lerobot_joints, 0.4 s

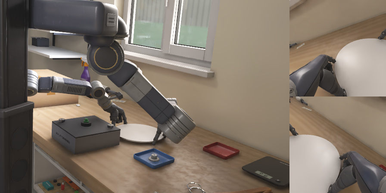R joints 62 50 -88 77 44 -44 34, 579 -277 10, 5 26 -97, 99 -17 1, 72, tips 17 -14 123, 17 103 125, 6 44 74, -10 40 66, -22 39 59. L joints 5 53 -70 54 34 -45 47, 617 -57 11, -4 -25 -97, -99 17 -1, 71, tips 15 13 123, 17 -102 125, 6 -44 74, -10 -40 67, -21 -39 60. Torso joints 551. Base. Camera -739 -602 523, 93 29 -23, 32 -94 9
{"right_j1.pos": 62.4, "right_j2.pos": 50.3, "right_j3.pos": -87.9, "right_j4.pos": 76.9, "right_j5.pos": 44.1, "right_j6.pos": -43.6, "right_j7.pos": 34.1, "right_grip.pos": 75, "right_thumb_x.pos": 16.9, "right_thumb_y.pos": -13.7, "right_thumb_z.pos": 122.5, "right_index_x.pos": 16.9, "right_index_y.pos": 102.5, "right_index_z.pos": 124.8, "right_middle_x.pos": 6.0, "right_middle_y.pos": 43.7, "right_middle_z.pos": 74.3, "right_ring_x.pos": -9.7, "right_ring_y.pos": 40.3, "right_ring_z.pos": 66.3, "right_little_x.pos": -21.5, "right_little_y.pos": 39.4, "right_little_z.pos": 59.5, "left_j1.pos": 5.2, "left_j2.pos": 53.0, "left_j3.pos": -70.1, "left_j4.pos": 53.8, "left_j5.pos": 34.0, "left_j6.pos": -44.6, "left_j7.pos": 47.4, "left_grip.pos": 74, "left_thumb_x.pos": 14.8, "left_thumb_y.pos": 13.5, "left_thumb_z.pos": 122.6, "left_index_x.pos": 16.9, "left_index_y.pos": -102.2, "left_index_z.pos": 124.7, "left_middle_x.pos": 6.1, "left_middle_y.pos": -43.6, "left_middle_z.pos": 74.3, "left_ring_x.pos": -9.9, "left_ring_y.pos": -40.4, "left_ring_z.pos": 66.6, "left_little_x.pos": -20.9, "left_little_y.pos": -38.5, "left_little_z.pos": 59.9, "t1.pos": 551.0, "forward.pos": 0.0, "left.pos": 0.0, "turn_left.pos": 0.0}

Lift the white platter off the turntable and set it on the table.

{"right_j1.pos": 63.8, "right_j2.pos": 50.9, "right_j3.pos": -87.8, "right_j4.pos": 77.0, "right_j5.pos": 46.5, "right_j6.pos": -44.0, "right_j7.pos": 32.0, "right_grip.pos": 51, "right_thumb_x.pos": 28.0, "right_thumb_y.pos": 2.7, "right_thumb_z.pos": 126.9, "right_index_x.pos": 18.9, "right_index_y.pos": 91.2, "right_index_z.pos": 127.7, "right_middle_x.pos": 6.0, "right_middle_y.pos": 43.7, "right_middle_z.pos": 74.2, "right_ring_x.pos": -9.8, "right_ring_y.pos": 40.6, "right_ring_z.pos": 66.3, "right_little_x.pos": -20.7, "right_little_y.pos": 38.7, "right_little_z.pos": 59.2, "left_j1.pos": 7.3, "left_j2.pos": 52.6, "left_j3.pos": -70.0, "left_j4.pos": 55.4, "left_j5.pos": 35.1, "left_j6.pos": -45.3, "left_j7.pos": 45.6, "left_grip.pos": 55, "left_thumb_x.pos": 26.6, "left_thumb_y.pos": 1.0, "left_thumb_z.pos": 126.2, "left_index_x.pos": 19.6, "left_index_y.pos": -91.7, "left_index_z.pos": 127.2, "left_middle_x.pos": 6.1, "left_middle_y.pos": -43.6, "left_middle_z.pos": 74.2, "left_ring_x.pos": -10.0, "left_ring_y.pos": -40.5, "left_ring_z.pos": 66.3, "left_little_x.pos": -20.6, "left_little_y.pos": -38.6, "left_little_z.pos": 59.6, "t1.pos": 550.8, "forward.pos": 0.1, "left.pos": 0.0, "turn_left.pos": 0.0}
